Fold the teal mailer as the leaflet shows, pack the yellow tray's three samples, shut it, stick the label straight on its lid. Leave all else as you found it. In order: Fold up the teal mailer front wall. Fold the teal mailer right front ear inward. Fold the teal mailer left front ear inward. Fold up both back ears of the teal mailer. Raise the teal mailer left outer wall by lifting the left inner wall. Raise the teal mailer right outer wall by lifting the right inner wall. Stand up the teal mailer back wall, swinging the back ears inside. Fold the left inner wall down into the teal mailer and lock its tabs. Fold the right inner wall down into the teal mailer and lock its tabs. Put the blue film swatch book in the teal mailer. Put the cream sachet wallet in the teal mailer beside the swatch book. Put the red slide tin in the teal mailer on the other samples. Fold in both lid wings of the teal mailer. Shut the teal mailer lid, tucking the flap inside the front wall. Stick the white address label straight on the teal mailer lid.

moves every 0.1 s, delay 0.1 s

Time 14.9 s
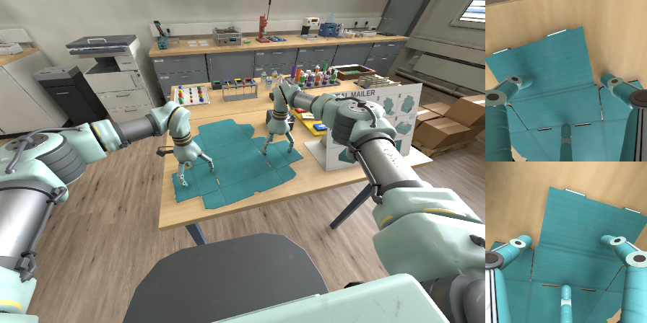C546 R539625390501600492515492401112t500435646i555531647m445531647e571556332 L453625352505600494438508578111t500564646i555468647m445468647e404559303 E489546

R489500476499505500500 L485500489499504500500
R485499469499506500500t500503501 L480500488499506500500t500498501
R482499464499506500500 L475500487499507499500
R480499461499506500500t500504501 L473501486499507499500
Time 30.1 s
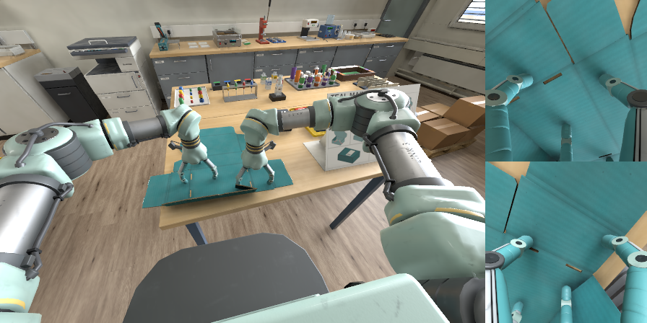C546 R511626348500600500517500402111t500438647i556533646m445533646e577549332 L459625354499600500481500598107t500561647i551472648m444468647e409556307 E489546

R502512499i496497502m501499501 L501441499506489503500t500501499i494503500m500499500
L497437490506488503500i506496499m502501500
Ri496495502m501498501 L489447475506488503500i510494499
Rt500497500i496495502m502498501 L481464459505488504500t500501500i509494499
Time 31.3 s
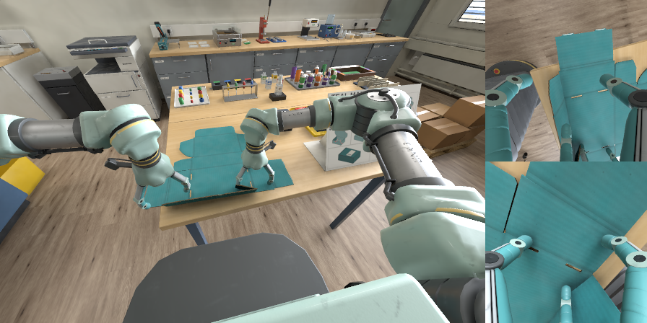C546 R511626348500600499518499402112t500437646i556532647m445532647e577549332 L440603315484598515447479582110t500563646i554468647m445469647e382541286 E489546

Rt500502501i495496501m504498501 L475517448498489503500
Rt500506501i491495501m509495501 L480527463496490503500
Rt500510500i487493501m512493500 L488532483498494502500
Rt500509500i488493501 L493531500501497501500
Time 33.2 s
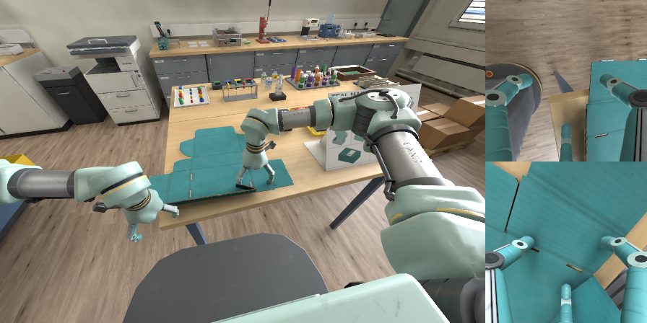C546 R511626348500600499518500402105t500440646i553532646m449530646e578549332 L431623307480596517439474575110t500563646i554468647m445469647e376554281 E489546

L501499500
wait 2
L493499510
L487498520
L484494530
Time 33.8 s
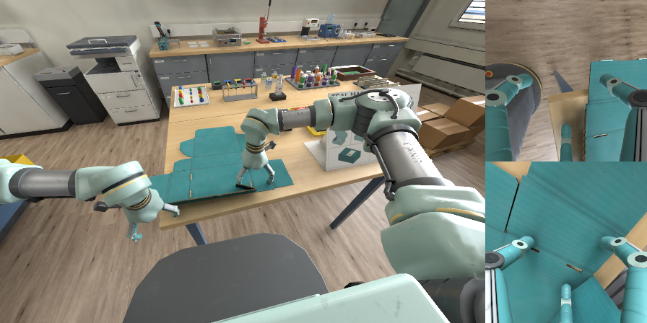C546 R511626348500600499518500402105t500440646i553532646m448530646e578549332 L430623309480596517439474575110t500563646i554468647m445469647e376554280 E489546

L487489533
L495486535
L503484535
L513485534499500498500
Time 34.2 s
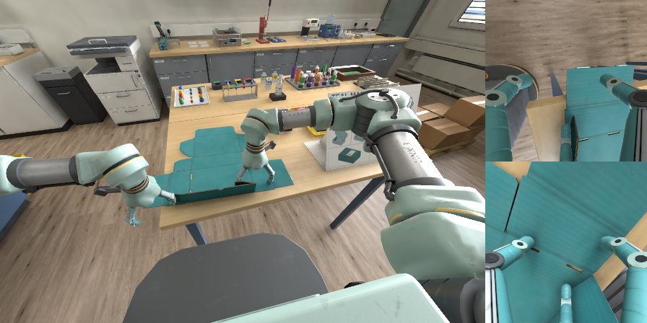C546 R511626348500600499518500402105t500440646i553532646m449530646e578549332 L427620319480596517439474575110t500563646i554468647m446468647e376551281 E489546

L520487532497500496500
L527492528494499492500
L531496522491498489500
L535502514489498486500
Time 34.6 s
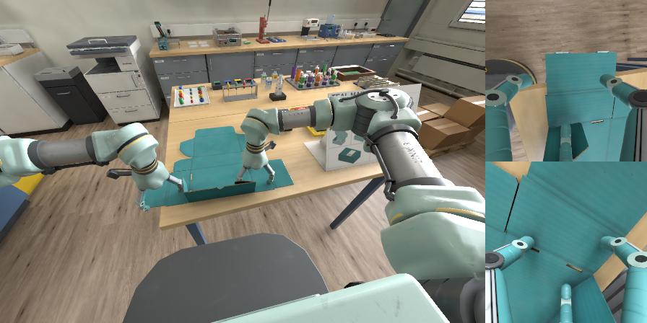C546 R511626348500600499518500402105t500440646i553532646m449530646e578549332 L434617329486598512437482576109t500563646i554468647m446469647e382551287 E489546

L537506507489499486500
L537509498491499489500
L535510492494500493500m498500499
L529509487m498499499
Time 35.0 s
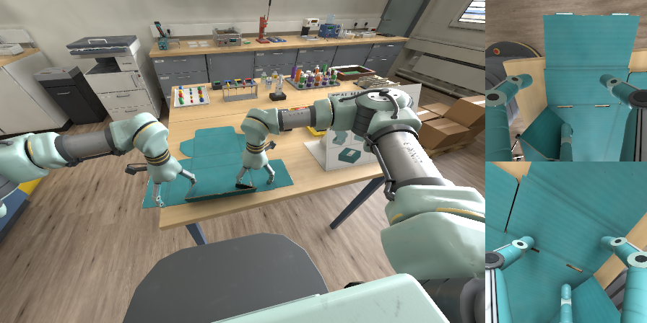C546 R511626348500600499518500402105t500440646i553532646m449530646e578549332 L446619329499600501435498576109t500563646i554468647m446470647e387556292 E489546

L521508487
L513505490
Lm499498500
hold
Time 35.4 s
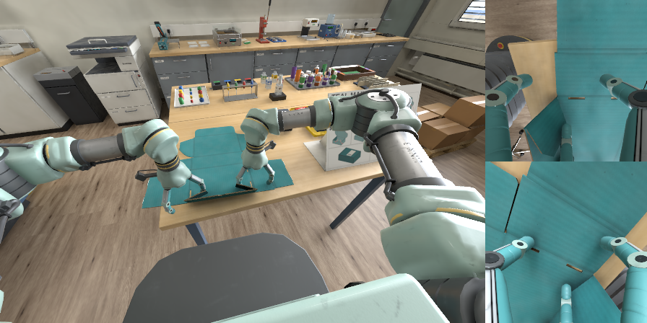C546 R511626348500600499518500402105t500440646i553532646m448530646e578549332 L451621326500600500435500576110t500563646i554468647m445470646e389558293 E489546

L499499501m499498500
L490495508
L478491514m500498500
L467489516
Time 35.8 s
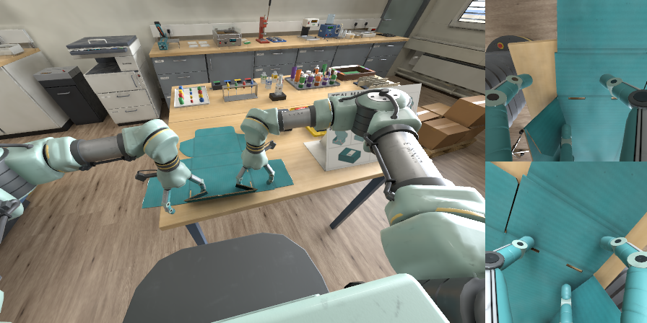C546 R511626348500600499518499402105t500440646i553532646m448530646e578549332 L449620327500600500435500576111t500563646i554468647m444468646e388557293 E489546

L460490511
L458494501
L459499494m501501500
L470507492
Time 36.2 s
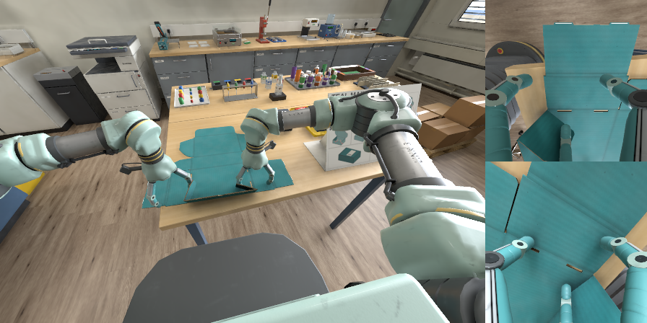C546 R511626348500600499518500402105t500440646i553532646m448530646e578549332 L436618329500600500435500576111t500563646i554468647m445468646e381555286 E489546

L483514494
L494519497
L499521498
L500522499
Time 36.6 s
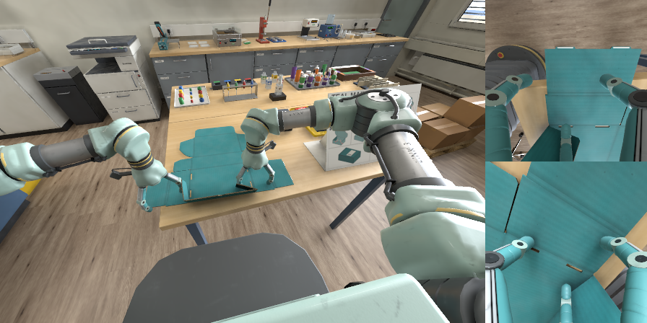C546 R511626348500600499518499402105t500440646i553532646m449530646e578549332 L431623328500600500435500576110t500563646i554468647m445468646e378558283 E489546

L500521499
L500514500
L500512499
Lm499501502
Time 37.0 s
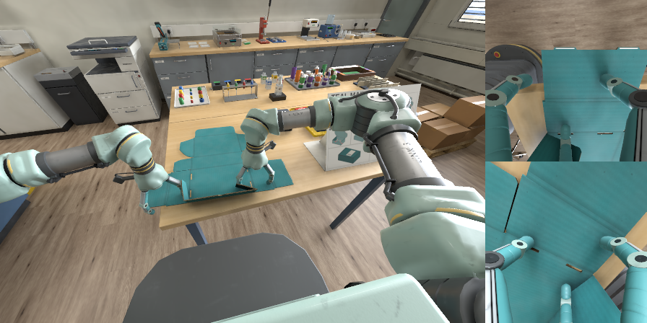C546 R511626348500600499518500402105t500439646i553531646m448529646e577549333 L431626329501600502435499576110t500563646i554468647m446468645e377560283 E489546

hold
Lt500500501
Lm499502502
hold
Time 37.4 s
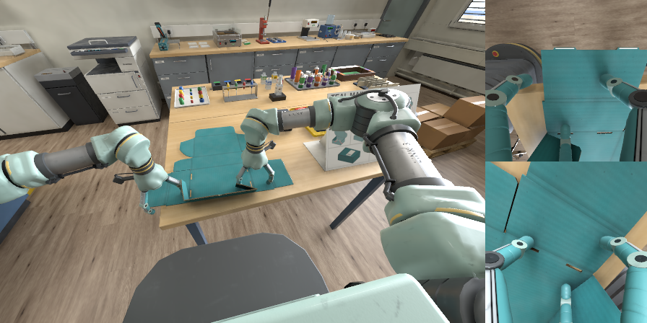C546 R511626349500600499518500402105t500439646i553531646m448529646e577549333 L431626329502600503435499576110t500563647i554468647m446467646e377560282 E489546

hold
R504504500501501500500 Lm499503502
R507493502501503500500 Lm498503502
R512483504501506500500
R516475505501509500500 Lt500501500
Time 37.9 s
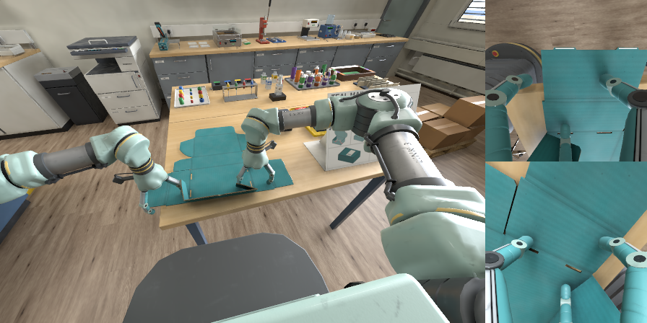C546 R513625348500600500515500401107t500438646i553531646m447530647e579548332 L431626328502600502435500576110t500562647i554468647m446467646e377560282 E489546

R519474505501513500500t500499500i501500500m499502500 Lm498504502
R523482503500517500500 Lt500502500
R526490501500520500500m498503499
R529495499500521500500 Lm497504501
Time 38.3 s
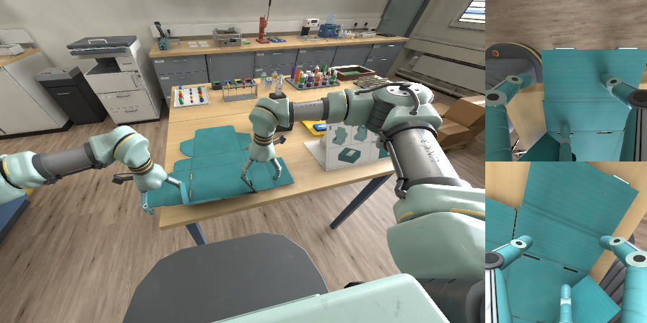C546 R519618350500600500499500400109t500437646i554531646m446531647e585545329 L431626328503600502435500576110t500563646i554468647m446468647e377560281 E489546

R530498497500522500500m499501500
R530500493500522500500t500502500i499499500m501499500 Lt500500501i500501500
R526497496499520500500t500510500i491495500m509494500 L497505498497498503500t500491500i492505500m506506500
R521492502499516501500t500512500i489494500m511493500 L491495498497495502500t500488500i490506500m509507500
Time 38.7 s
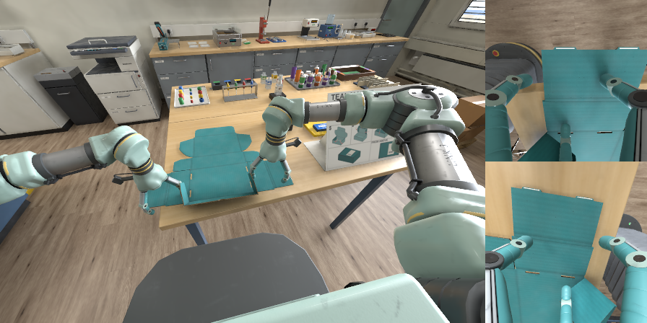C546 R529618348500600500475500403104t500441646i551529646m448530646e594546325 L431626328502600502435500576108t500563647i553470647m446468646e376560281 E489546

R512489512498515502500i489494500m511494500 L489487499496491501500i490506500m510507500
R503491517497516502500t500505500i489494498m511494499 L491480502496486499500t500491500i490506500m511507500
R496494519497518503500t500503500i489494494m511494495 L496476508498483497500t500496500i490506496m511506499
R492497519497519503500t500505500i490494490m510494491 L500478515498482496500t500496500i489506492m510506495e506490508
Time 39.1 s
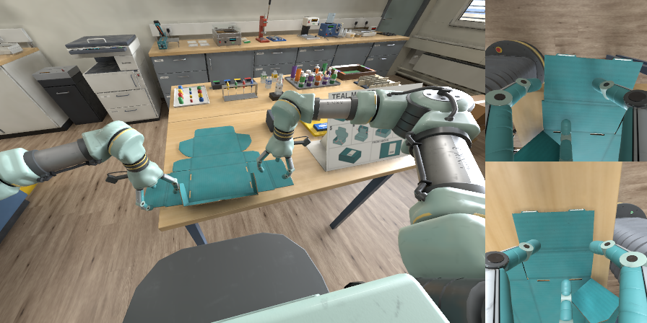C546 R531615352498600498459497409075t500450646i536521644m462522645e596545323 L428622328503600499426503568080t500550647i539478646m458476646e376558279 E489546

R491499521497520504500t500510495i490494489m511493488 L502483521499481496500t500495500i489506487m510506491
R490499522497520503500t500512491i496498494m504497494 L502489525498481496500t500490494i496502494m511507488
R490499522497520503500t500511489i497498496m504498495 L502495527498481496500t500488490i496502494m504503494
R490499522497520503500t500510493i498499498m502499498 L502497528498481496500t500488488m504502495
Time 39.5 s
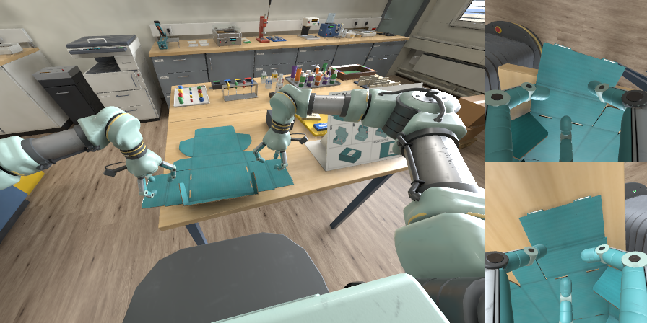C546 R528615359493600495440492420051t500464638i528516634m472516634e592547325 L429617335508600498414508551055t500539641i529483635m471484635e378556282 E489546

R490499521497520504500t500510499i490494494m510494494 L502499527499482496500t500489494i494504496m505503497
R491499521497520504500t500499501i500500499m500500499 L502499527499481496500t500489499i486508492m514508492
R490499521498520504500t500498497i502501501 L502499527499482496500t500502501i500500501m500500499
R491500521498520503500t500500498i500500501m501500500 L503499528499481495500t500503497i504497502
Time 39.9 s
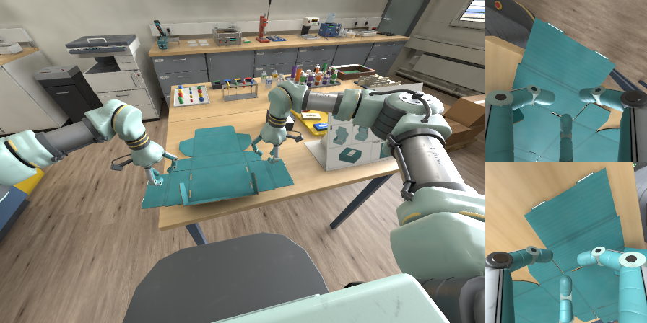C546 R525615366488599494425487436044t500468635i525514632m475514632e589549327 L430617344513599498406512532034t500528636i520489629m480488630e382558287 E489546

R490499521498520503500t500501497i502501501m498501501 L503499528499481496500t500503498m493496503
R490499521497520504500 L503499527499481496500i503498501
R491500521497520504500 L502499527499481496500t500500499
R491502521497520504500 L502499527499482496500
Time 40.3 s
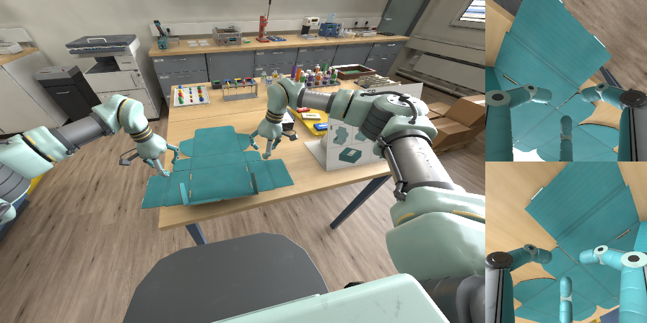C546 R522615373483598494413482454045t500469632i526515632m473515632e584552329 L431617353517598500402517512046t500531633i526484633m473485632e387559291 E489546

R492504520497520503500 L502502526499482496500
R492508519497520503500 L502506525499482496500
R493516515498518503500 L502513522499483496500
R494525512498514503500 L501521518499484496500
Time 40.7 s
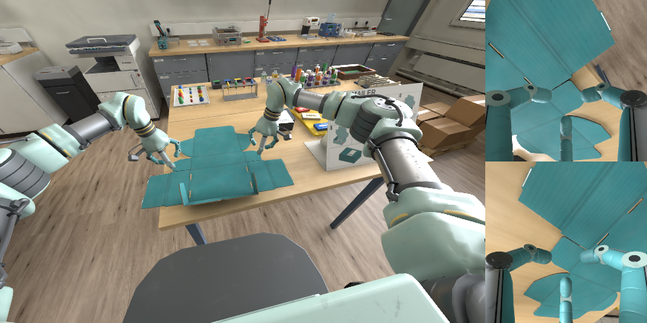C546 R519618379478597495406478475046t500469632i526515632m473515632e580555330 L431619362522598502403522492046t500531632i526484633m473484633e392562294 E489546

R496528507499509502500 L502522513500489497500
R497524503 L502519507
R498516500 L502515502
R499511499 L502511500
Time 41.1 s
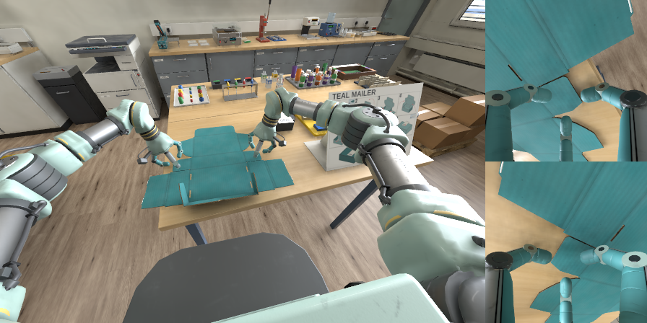C546 R517626381476597495405476482046t500469632i526515632m473515632e578560330 L432626365524597504405524483046t500531632i526484633m473484633e395566296 E489546

R499508498 L501509498
hold
hold
L501501499
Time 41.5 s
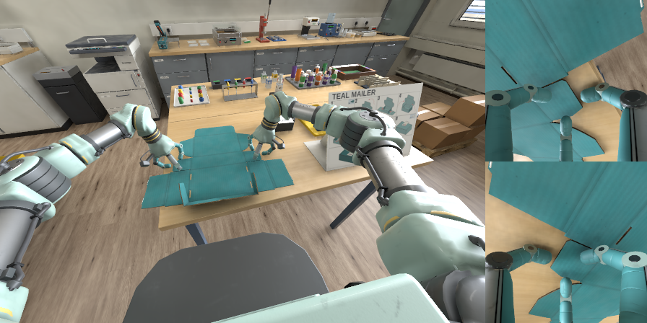C546 R517628382476597496405476482046t500469632i526515632m473515632e578562331 L432628366524597504405524483046t500531632i526484633m473484633e395568296 E489546

R497501499 L503501500t500500501
R494501498 L506501501
R492501498t500499501 L508501501
R492501498 L509501501
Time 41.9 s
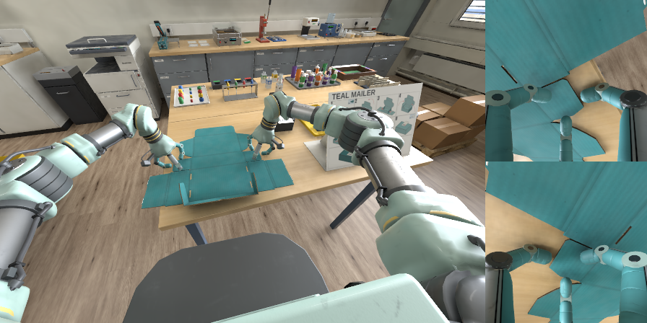C546 R516628382477597496404476482046t500469632i526515632m473515632e576562331 L433628366523597504404524483046t500531632i526484633m473484633e396568297 E489546

R492501498 L508501500
R493500497500500501500 L508501500500500499500
R495498498499500505500 L506499499501500495500
R497496498498500510500t500501501 L504496499502500491500t500500501
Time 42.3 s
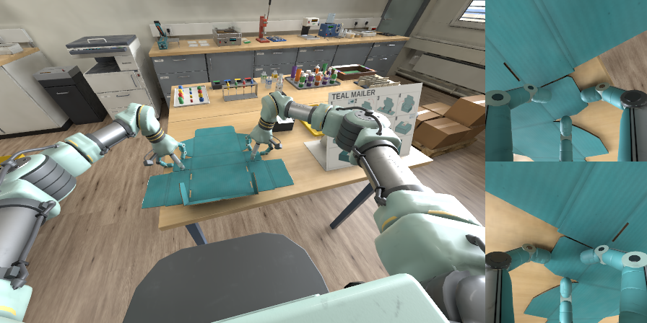C546 R514628382476597496405476483047t500466633i526515632m473515632e575562332 L435628367524597505405524482047t500533632i526484633m473484633e397568298 E489546

R499494498497500514500 L503494498502500486500t500498501
R500493498497500517500t500504500 L502493498503500483500
R500492498497500518500t500505500 L501492498503500482500t500496500
R500491498497499519500t500506499 L501492498504501481500t500495499
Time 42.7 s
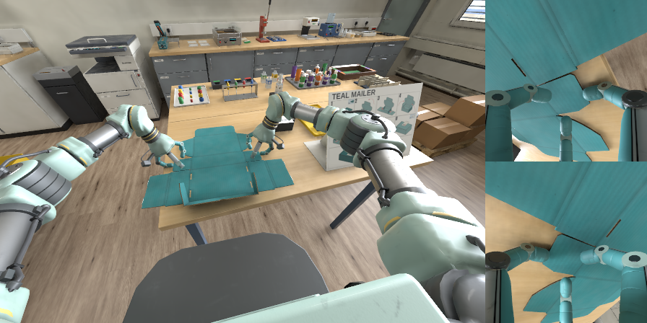C546 R514626381462592493409461484048t500465634i526515632m473515632e581565330 L435625367538592507409539483049t500535634i526484633m473484633e393571294 E489546

R499489498497499519500 L501490498504501481500t500494499
R498487498497499519500t500507498 L502487498504501480500t500493498
R495483497497500515500t500508497 L505483499503501484500t500492498
R492479496498500511500t500509497 L509479499t500492497
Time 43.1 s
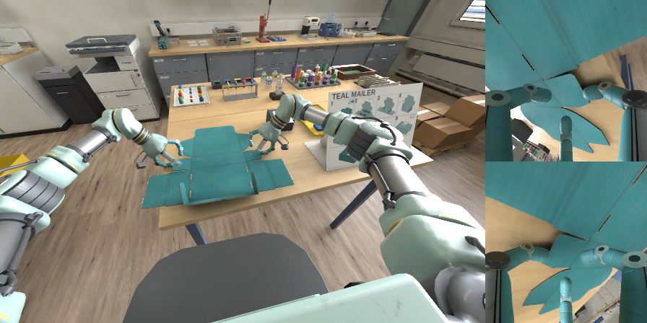C546 R515622381446583490418445485048t500466634i526515632m473515632e585568327 L434622366555583510418555485048t500534634i526484633m473484633e390574290 E489546

R488477495t500508497 L513477500501501494500t500492497
R485477495499499504500 L516477500
R482479494499499503500t500505499 L519479501500500497500t500494499
R481481494499499503500t500502501 L520481501500500497500t500497501
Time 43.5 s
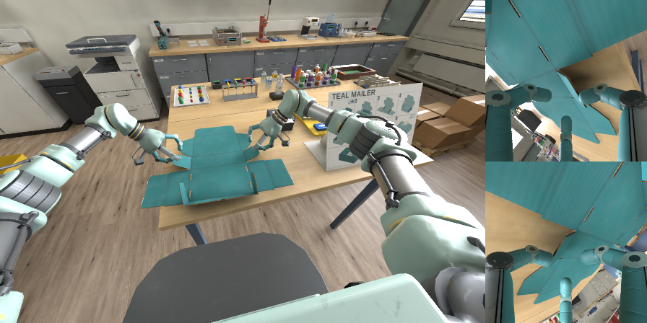C546 R512615381442581489421441486043t500474630i526515632m473515632e585566328 L438615367558581511421559485043t500527630i526484633m473484633e390572291 E489546

R480484494t500500502 L520484502t500500502
R480487495500500502500t500498502 L519486502501500498500t500501502
R479492494t500496501 L522492502t500502501
R476497494t500496501 L525497502t500503501
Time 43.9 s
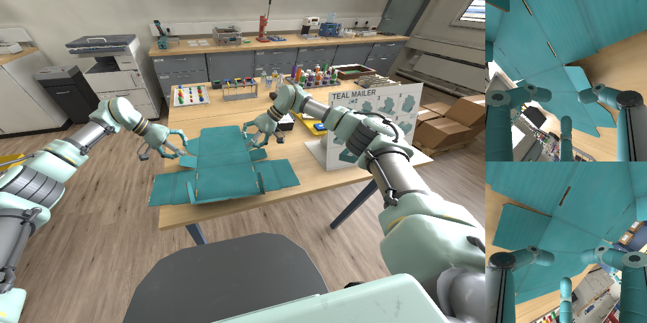C546 R505611379440579489422439486044t500472632i526515632m473515632e583565328 L444611368560579511422561485043t500527633i526484633m473484633e392571293 E489546

R470500493 L530500503t500504500
R466501492 L534501505
R464503492 L536503506
R464506491 L537506505
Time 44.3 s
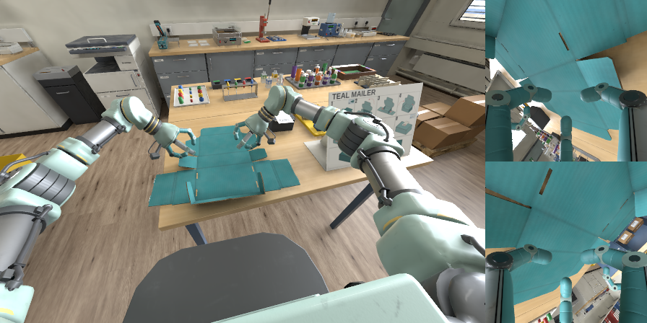C546 R495612378440579489422439486045t500470632i526515632m473515632e577566330 L454612370560579511422561486046t500531633i526484633m473484633e397572296 E489546

R467512492 L534512504
R470517493 L531517504
R476520494 L525521503
R482520495 L518520502
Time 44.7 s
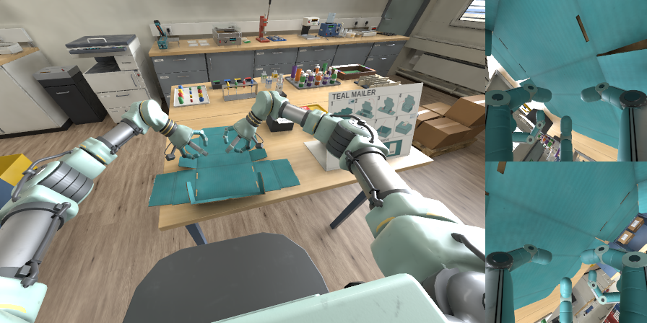C546 R485616376440579489422439486045t500470632i526515632m473515632e570569331 L464616372560579511422561486046t500531633i526484633m473484633e403575299 E489546

R490514496 L510514500
R495507498 L505507499
hold
hold
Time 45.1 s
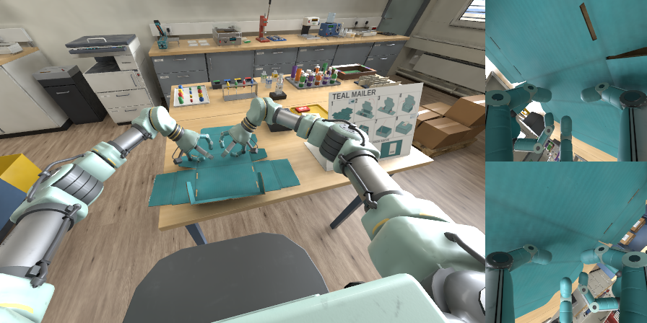C546 R483620375440579489422439486045t500470632i526515632m473515632e568571331 L467620372560579511422561486046t500531633i526484633m473484633e405577300 E489546

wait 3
R501498497 L500498498
L499498497
hold
hold
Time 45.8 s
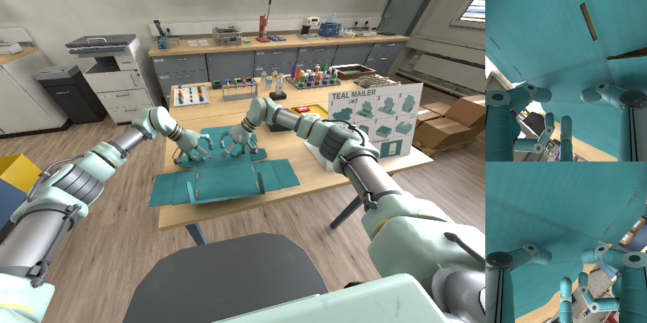C546 R483620375440579489422439486045t500470632i526515632m473515632e569571331 L467620372560579511422561486046t500531633i526484633m473484633e404578299 E489546

hold
R500499498
hold
R502497498 L499496498
R509487500 L492486497
R519476502 L482475495
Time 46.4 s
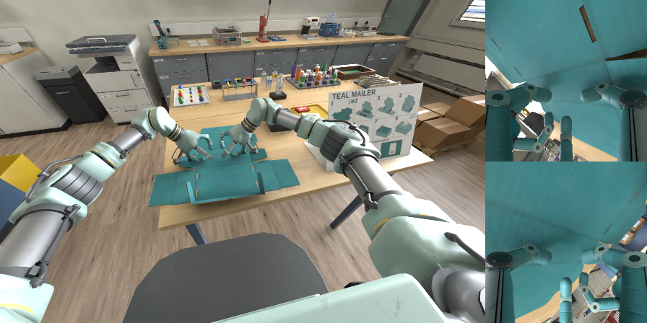C546 R483620375440579489422439486045t500470632i526515632m473515632e569571331 L466620372560579511422561485046t500531633i526484633m473484633e404577299 E489546

R530470504 L471471493
R539473504 L462474490
R550480501 L453481483
R558486495 L448486475
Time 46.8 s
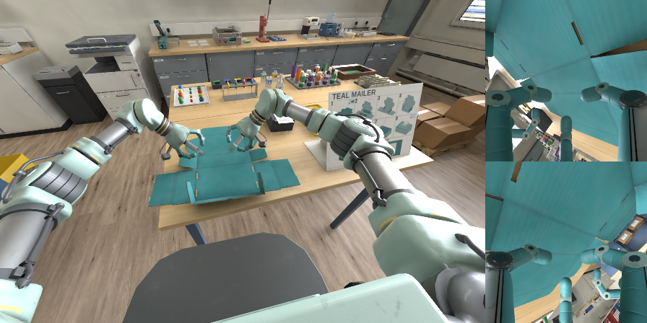C546 R494612377440579489422439486045t500470632i526515632m473515632e577566330 L456612369560579511422561486046t500531633i526484633m473484633e397572296 E489546

R561491481501500496500 L450492461499500504500
R558496466502500491500 L457496449498501508500
R555500457502500486500 L464500440497500512500
R555505456503500484500 L464504439497500513500
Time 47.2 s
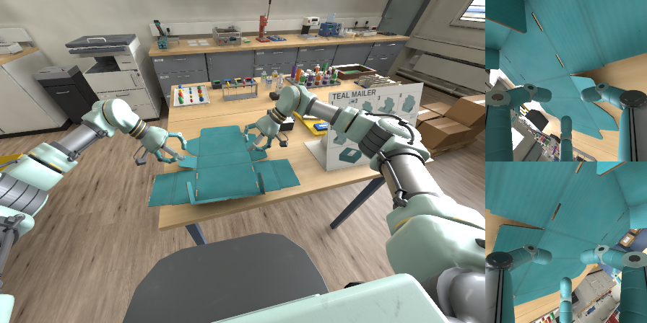C546 R513610369445583491418445485045t500470632i526515632m473515632e595563324 L441610356555583510418556485046t500531633i526484633m473484633e382570284 E489546

R558511467503500482500 L457510447498500510500
R562519479503500481500 L448516457498500507500
R563524488503500481500 L443521466
R559526492503500482500 L445523471499501502500
